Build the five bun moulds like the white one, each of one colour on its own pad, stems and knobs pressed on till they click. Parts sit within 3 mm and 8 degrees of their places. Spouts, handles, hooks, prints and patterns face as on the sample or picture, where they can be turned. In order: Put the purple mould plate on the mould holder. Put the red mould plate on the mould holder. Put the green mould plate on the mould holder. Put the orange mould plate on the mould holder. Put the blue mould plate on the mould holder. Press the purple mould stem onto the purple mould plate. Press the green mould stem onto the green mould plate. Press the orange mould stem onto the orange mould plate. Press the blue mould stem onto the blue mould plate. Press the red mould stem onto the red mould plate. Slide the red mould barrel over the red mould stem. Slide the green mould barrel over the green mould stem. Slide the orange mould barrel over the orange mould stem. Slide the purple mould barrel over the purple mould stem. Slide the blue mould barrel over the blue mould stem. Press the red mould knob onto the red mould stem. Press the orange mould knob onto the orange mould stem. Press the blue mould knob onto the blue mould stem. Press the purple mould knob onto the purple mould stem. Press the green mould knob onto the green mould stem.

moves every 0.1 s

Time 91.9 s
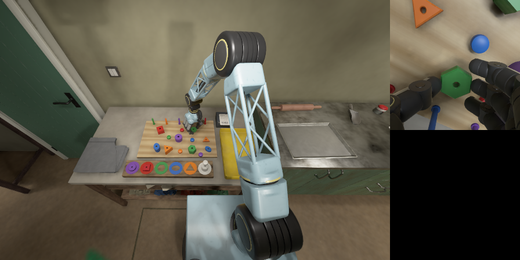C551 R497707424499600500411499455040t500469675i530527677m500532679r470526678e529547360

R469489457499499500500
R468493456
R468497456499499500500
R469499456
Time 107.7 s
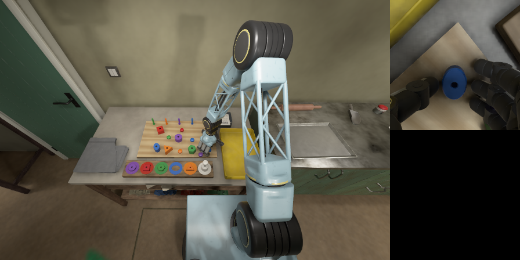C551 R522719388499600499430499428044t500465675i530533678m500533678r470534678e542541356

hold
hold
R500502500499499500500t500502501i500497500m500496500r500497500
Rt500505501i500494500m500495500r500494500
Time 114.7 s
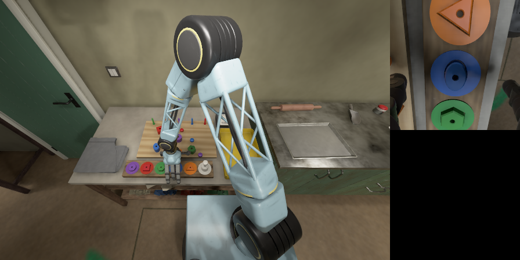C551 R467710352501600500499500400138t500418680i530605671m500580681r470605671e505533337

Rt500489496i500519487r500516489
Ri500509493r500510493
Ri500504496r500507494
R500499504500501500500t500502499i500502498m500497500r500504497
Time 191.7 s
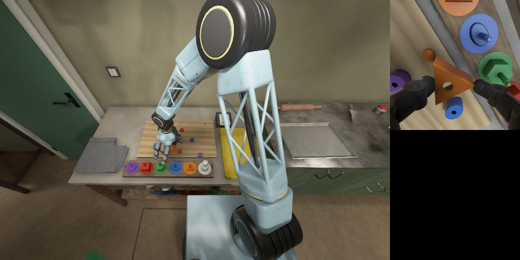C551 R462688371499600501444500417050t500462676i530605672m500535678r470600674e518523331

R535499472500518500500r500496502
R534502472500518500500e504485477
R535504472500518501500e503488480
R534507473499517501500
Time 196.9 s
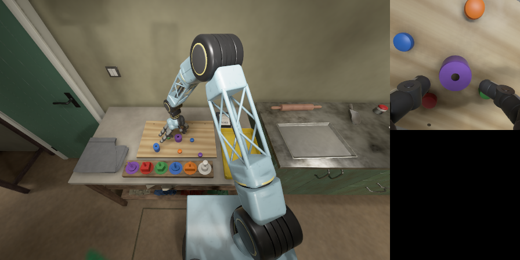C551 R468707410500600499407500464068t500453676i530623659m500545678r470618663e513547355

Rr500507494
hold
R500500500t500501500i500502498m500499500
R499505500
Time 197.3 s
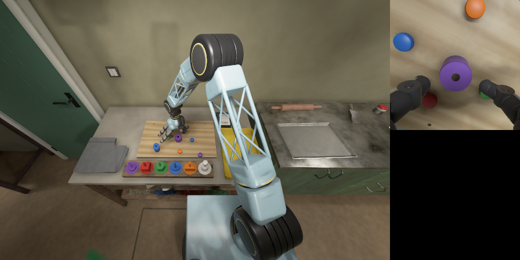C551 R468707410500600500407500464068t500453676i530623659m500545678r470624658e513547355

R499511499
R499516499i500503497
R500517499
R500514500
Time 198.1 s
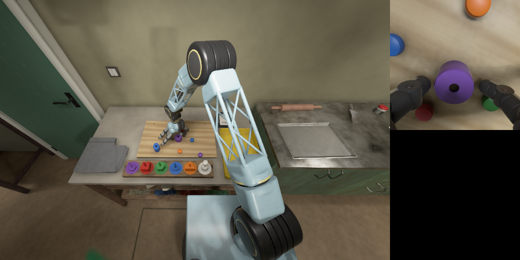C551 R468715410500600501407500464067t500454676i530622659m500544678r470625657e510552357

hold
R500500500500499500500t500502500i500502498m500498500
Rt500505500m500495500
Rt500509500m500492500
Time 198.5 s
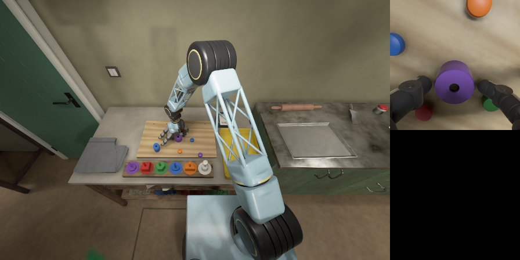C551 R468715410500600501407500463064t500455676i530622660m500542678r470625657e510552358

Rt500511500i500503497m500489500
Rt500502500m500497500
Rt500505499i500501499m500492498r500498502
Rt500508498i500498502m500486497r500494505
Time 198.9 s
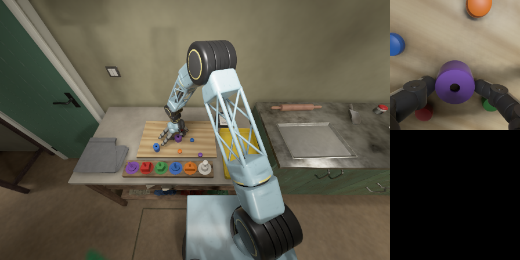C551 R468715410500600501407500463051t500461676i530620661m500536678r470624657e510552358

Rt500511498i500494505m500483496r500490508
R500498500i500493506
R500490499t500513497i500492506m500483496r500492506
R499480499500501500500i500494504r500492505
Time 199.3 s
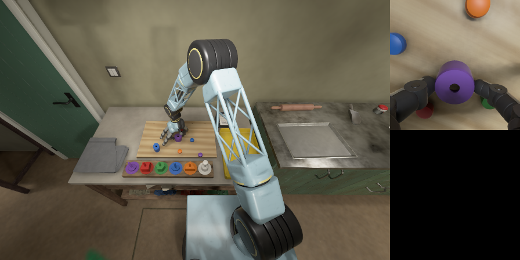C551 R468712410500600501407500463049t500462676i530612668m500535677r470613666e511551357

R496467496i500495503r500492505
R490457492500501500500i500495503r500492505
R481454484500501500500i500494503r500492505
R473458478499502500500i500494503r500492505
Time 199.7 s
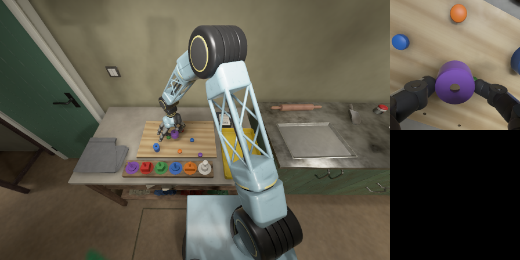C551 R462695405500600501406500465049t500463675i530604672m500535678r470603673e512540349

R466468472499502500500i500494503r500494503
R462477469500502499500i500494503
R458485466500502499500i500494503r500498501
R456491465499502500500i500495502r500497501
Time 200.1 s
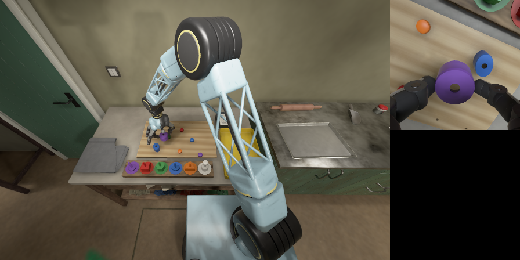C551 R445686392500600501405501468049t500463675i530597675m500535678r470598675e505534338

R457496465499502500500
R457499465500503500500
R456500464e472502481
R456500464500502501500e472503481
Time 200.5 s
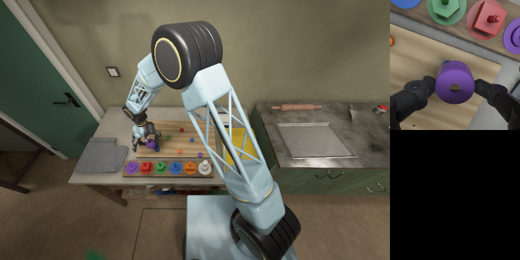C551 R426685378500600501404500471049t500463675i530595676m500535678r470595676e494534331

R457500464499502501500
R457500464500502500500
R457502465500502500500
R457505465500502500500
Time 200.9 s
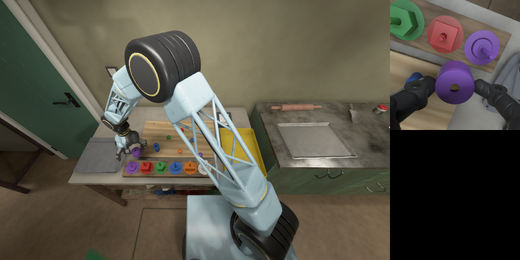C551 R408686363500600500403500475049t500463675i530595676m500535678r470595676e483536324

R462511469500502501500
R468517474500502501500
R482521484
R494519495
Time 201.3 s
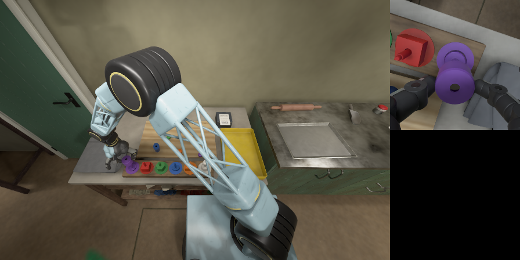C551 R397694354500600500403500477049t500463675i530595676m500535678r470595676e473542320

R501511500
R501503501
hold
hold
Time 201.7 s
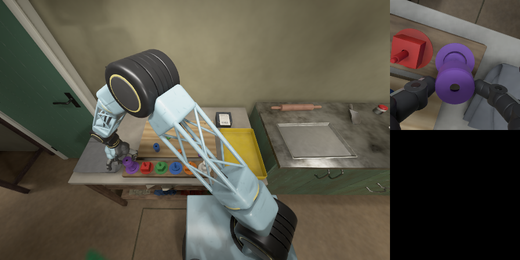C551 R396695354500600500403500477049t500463675i530595676m500535678r470595676e471544321

R501506499
R501512498
R501516498
R500517500
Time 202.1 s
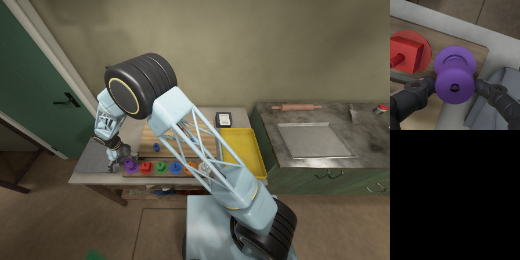C551 R397701353500600500403500477049t500463675i530595676m500535678r470595676e470546322

R500517500
R500516500
R500516500
R500514500
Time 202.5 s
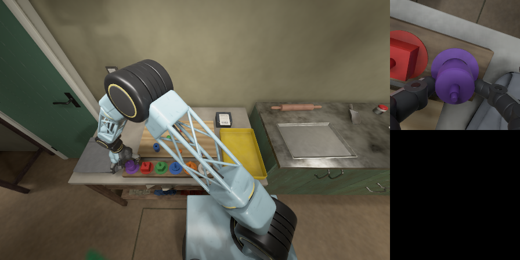C551 R396708353500600500403500477049t500463675i530595676m500535678r470595676e467551324

R501512500
R501510499
R501506500
hold
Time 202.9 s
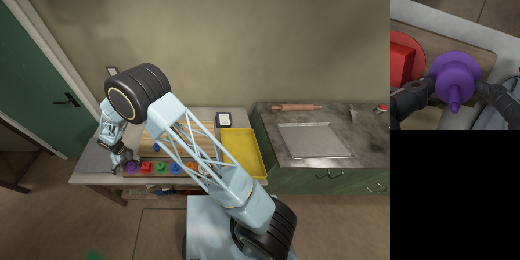C551 R397711353500600500403500477049t500463675i530595676m500535678r470595676e465553325

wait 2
Rt500509498m500486497
R500499500t500503499m500495499
Rt500499500m500501500
hold
Rt500499500
Rt500499500m500501500
Rt500497500m500503500
Rt500494500i500510495m500506500r500510495
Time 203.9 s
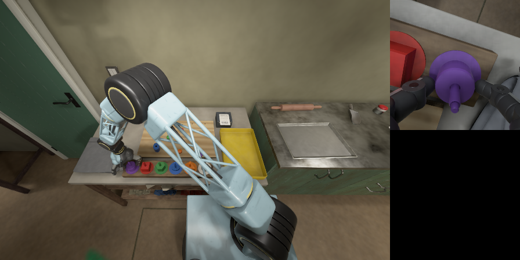C551 R397711353500600500403500477056t500459675i530596676m500539678r470596676e465553325

Ri500519489r500519489
Ri500520488r500519488
R500498500i500517488r500517488
R501491500i500511492r500511492
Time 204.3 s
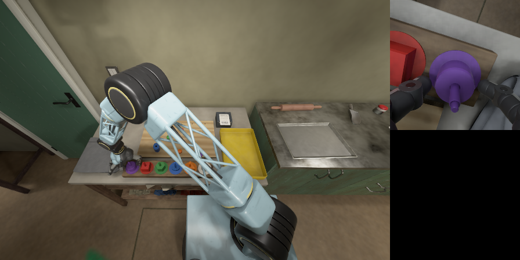C551 R397711353500600500403500477064t500455675i530616664m500543678r470616664e465553324

R502482501i500508494r500508494
R508471508
R516465517r500502498
R525471528499499499500r500501499
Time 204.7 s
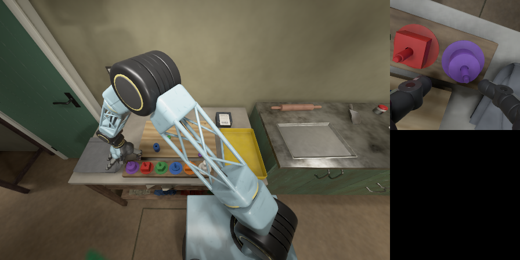C551 R401698358499600500403499476064t500455675i530624657m500543678r470623658e472546324

R533482536499498499500r500501499
R537493541
R537498542500498500500i500500499
R537502541500498500500
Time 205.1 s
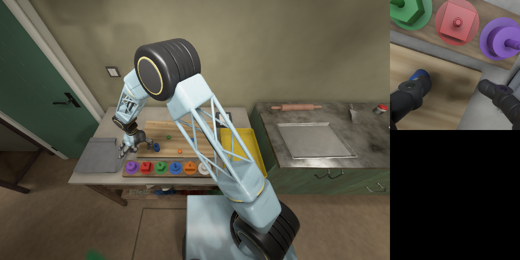C551 R416695375500600500404500473064t500455675i530623659m500543678r470624657e483542332

R537506541500498500500i500502498
R534514537500498500500e514508521
R529521531
R518523519500499499500
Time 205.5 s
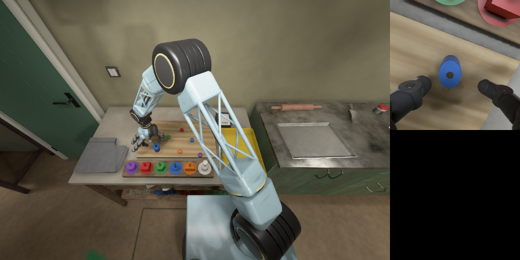C551 R430702389500600499404500471064t500455675i530623659m500543678r470624657e490545341

R508520508
R501512502
R500504500501500500500
R500500500
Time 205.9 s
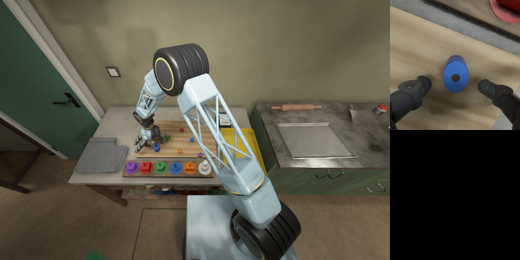C551 R431707390500600499404500471064t500455675i530623659m500543678r470624657e489549344

hold
Rt500501500i500502498m500499500
R500504500t500505500m500495500
R499510500i500501499m500493499r500499501
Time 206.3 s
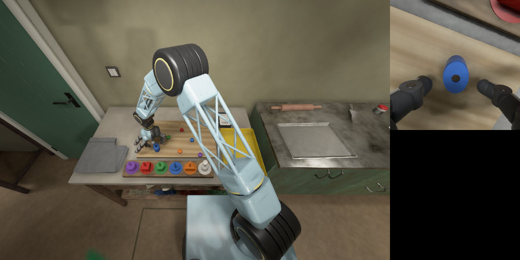C551 R431708390500600500404500471060t500457675i530622659m500540678r470624657e489549344

R499515501500501501500t500500501i500502498m500499500r500501500
R499517501t500502500m500499500
R500515500t500507499i500501499m500490499r500497502
R500510499t500501500i500503497m500500501r500499500
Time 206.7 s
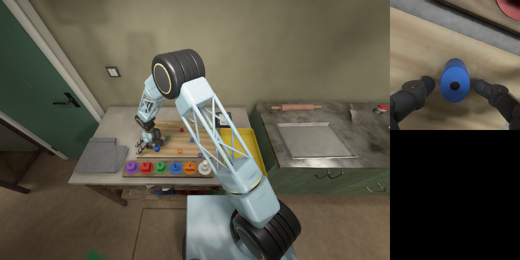C551 R430714390500600500404500472053t500460676i530621660m500536677r470623659e487554346

R500505499t500500501i500505496r500503497
Rt500498501r500503497
Rt500499500i500503497m500502500
Rr500503497
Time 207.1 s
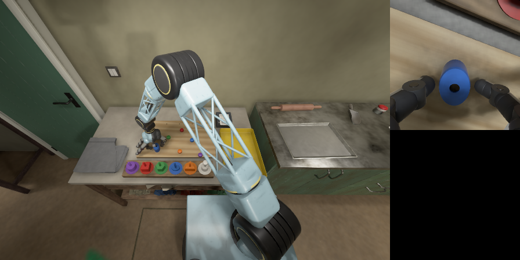C551 R430715390500600500404500472055t500460676i530625657m500538678r470619662e487554347

Rt500502500m500498500r500506495
R500499500500499500500t500506500m500494500
Rt500509500m500491500
Rt500511500m500489500
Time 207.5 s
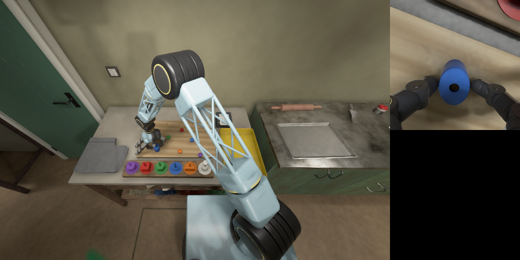C551 R430715390500600500404500471042t500466676i530625657m500531678r470624658e487554347

R501500500500501500500t500502499i500499501m500497499r500501499
Rt500505498i500496503m500492497r500498501
Rt500509497i500493506m500485495r500495505
Rt500511497i500492506m500482495r500492507
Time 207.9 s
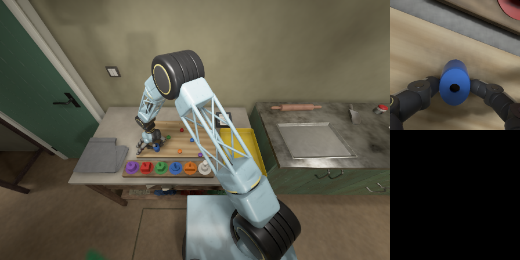C551 R430715390500600500404500472038t500467675i530620661m500529677r470619662e487554347

Rt500511497i500492506m500483495r500492506
R500499500t500512497i500492506r500492506
R500492500500499500500i500492505r500493505
R501483499500497500500i500492505r500493504
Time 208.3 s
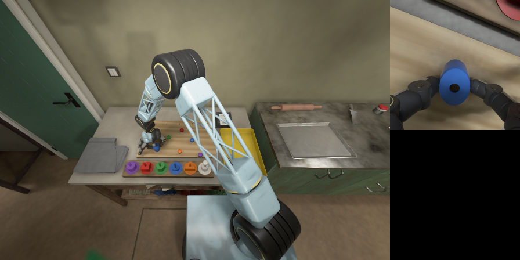C551 R430713390500600500404500471038t500468675i530610668m500529677r470610669e487554346

R503469497500494500500i500492505
R505459495500490500500i500492505r500495503
R510456491500487500500i500492505r500493504
R515460486500484500500i500491504
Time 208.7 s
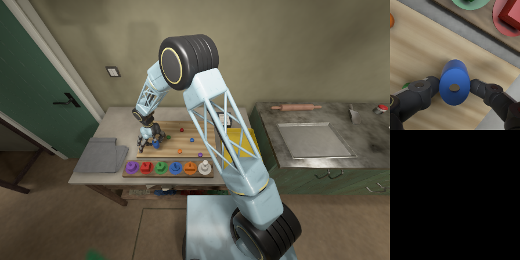C551 R433699388500600500409500459038t500468675i530601673m500529677r470603673e494543342

R517468482499482500500
R518476481499482499500
R519484481500482499500
R519489480500482500500
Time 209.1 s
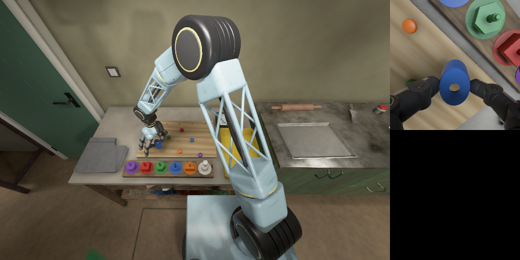C551 R441687379500600501425500434038t500468675i530595676m500529677r470599675e504533337

R520492480499482500500
R521495480499482499500
R520498480499482499500
R520499480500483500500
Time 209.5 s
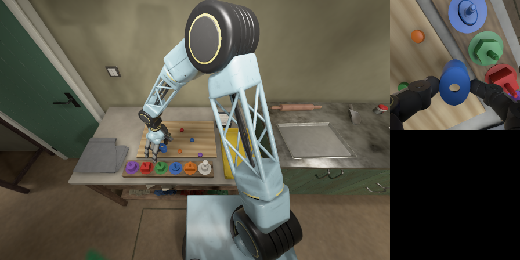C551 R449686370500600500446500416038t500468675i530595676m500529677r470599675e512527334

R520500480500483500500
R520500479499482500500
R519501479499482500500
R520502480499482500500
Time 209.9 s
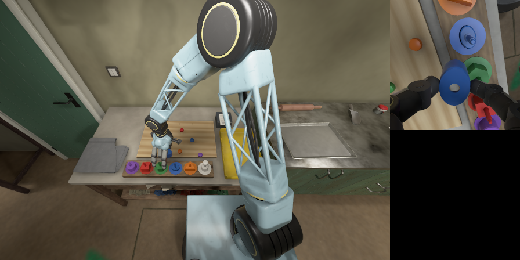C551 R456686363500600500466500406038t500468675i530595676m500529677r470599675e518524331

R520504480499482499500
R520506480500483499500
R519511481500484500500e502497497
R516515484499486500500e499501501
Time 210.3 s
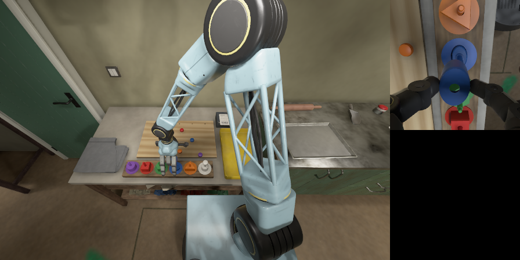C551 R465690353500600500494500400038t500468675i530595676m500529677r470599675e521522330

R510518491499491500500e494506506
R503518497e490509508
R500512499e492506506
Re497502502
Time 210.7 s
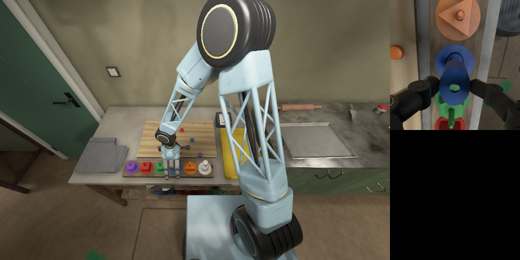C551 R467696352500600499499499400038t500468675i530595676m500529677r470599675e518524332

hold
hold
R500506500501500500500
R500512499
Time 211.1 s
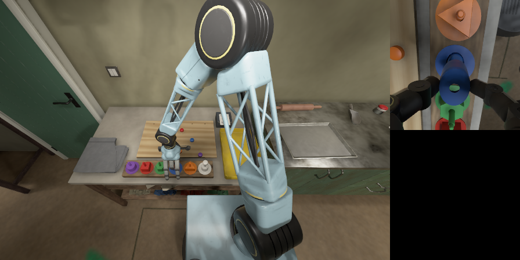C551 R467696352500600500499500400038t500468675i530595676m500529677r470599675e517525332

R500516499
R500516500
R500516500
R500516499
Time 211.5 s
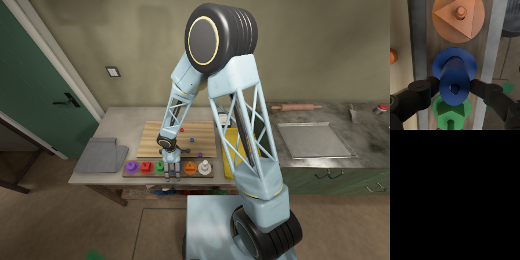C551 R467704351500600500499500400038t500468675i530595676m500529677r470599675e511529335

R500516500
R500515500
R501512500
R500509500
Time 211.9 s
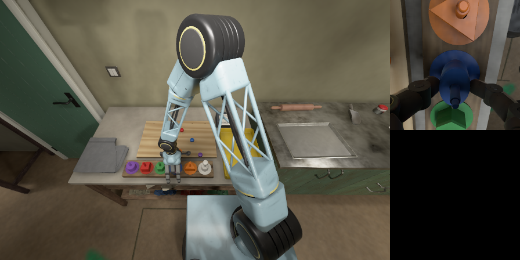C551 R467710351500600500499500400038t500468675i530595676m500529677r470599675e507533338

R501505500
R501502500
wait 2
Rt500506499m500492498r500499500
R500499500t500501500m500499500r500499500
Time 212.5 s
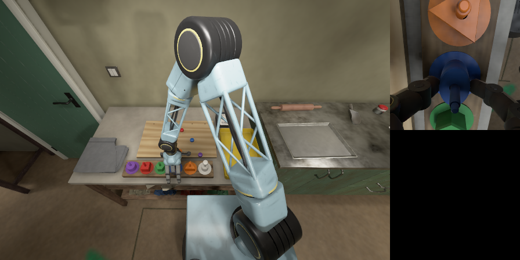C551 R467711351500600500499500400038t500468675i530595676m500529678r470599675e505534338

Rt500499500m500501500r500501500
Rr500501500
Rt500499500
Rt500499500i500502499m500501500r500501499
Rt500495500i500504498m500505500r500503498
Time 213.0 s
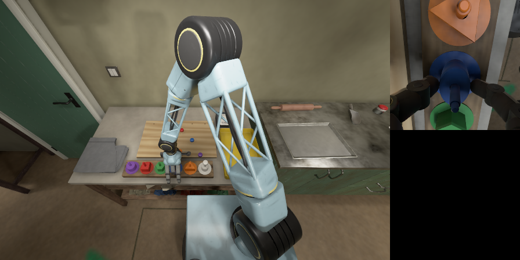C551 R467711351500600500499500400042t500466676i530595676m500531678r470599675e505533338

Rt500493500i500516492m500507500r500514491
Rt500495500i500520489m500505500r500516490
R500498500t500498500i500516490m500502500r500516489
R500490500i500514490r500512491
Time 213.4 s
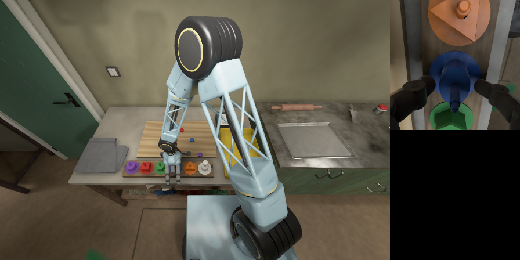C551 R467711351500600500499500400053t500461676i530614666m500537678r470616665e506533338

R500479502500502500500i500510492r500508493
R501466508500505500500r500505496
R501457516500507500500i500502498r500502498
R502461530499511500500i500504497r500504496
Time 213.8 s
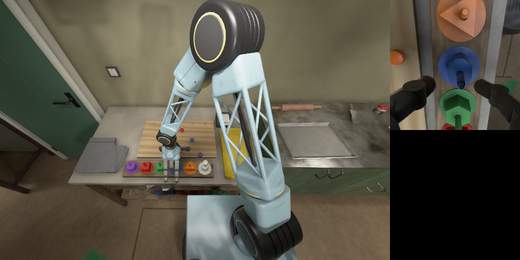C551 R467698355500600501493501400053t500461676i530622660m500537678r470622660e516526334

R503471544499515500500
R503485554499517500500i500502498r500504496
R503494557499518501500r500503497
R504499558499518501500
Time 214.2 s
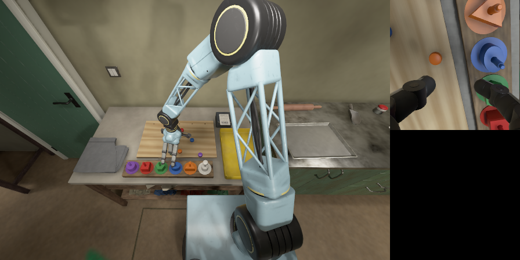C551 R469690375500600499470499405053t500461676i530625657m500537678r470621660e526527339

R505500559500518500500
R504501558500518500500
R503501557500518501500r500503497
R504502558501518501500
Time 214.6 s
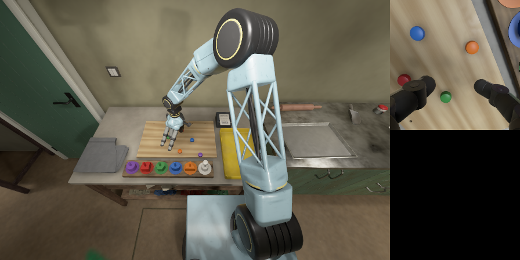C551 R470690397499600498449498414053t500461676i530625657m500537678r470621661e528535348

R504504558501518500500
R503511555500517500500r500503497
R503520551500516500500
R504532541501514500500r500503497
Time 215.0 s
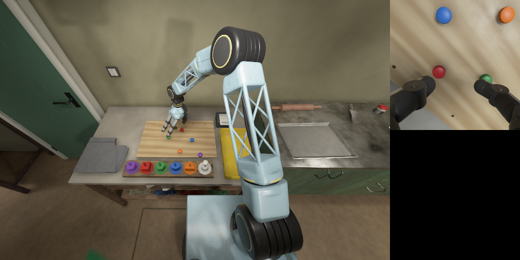C551 R472694423498600497426497432053t500461676i530625657m500537678r470619662e527547359

R502539528501511500500r500503497
R500535514501506501500r500503497e489524515
R500525505r500503497e492514508
R500512500e496506503
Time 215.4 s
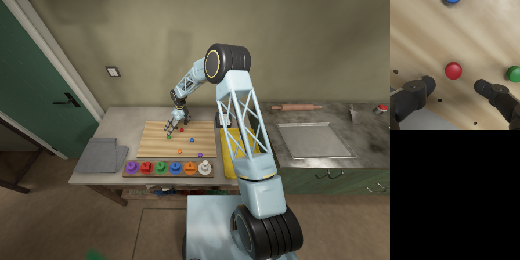C551 R473708431497600497420496441053t500461676i530625657m500537678r470616664e524558366

R500504499501500500500r500505496e499502500
Rr500506495
R500499499r500506495
R500501499t500502500m500498500r500507494
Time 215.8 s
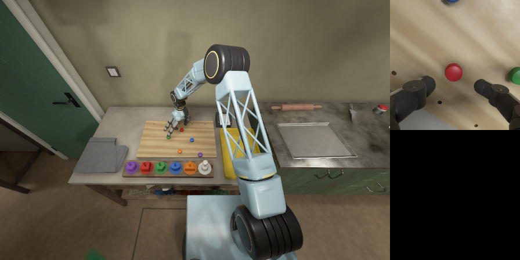C551 R473709431497600498420497441053t500461676i530625657m500537678r470619662e524558366

R500506499t500505500m500495500
R500512499
R500516500t500501500m500499500
R500517500500501500500t500506499i500498502m500491498r500499501
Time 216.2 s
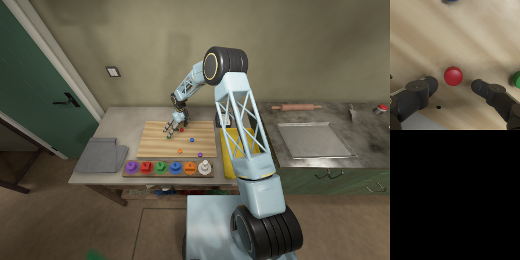C551 R473713431497600498420497441045t500464676i530625657m500533678r470625657e523561368

R500515499t500501500i500500499m500499500r500500499
R500510499t500503499i500499500m500495499r500499500
R500504500t500500501i500501499m500502501r500502498
hold
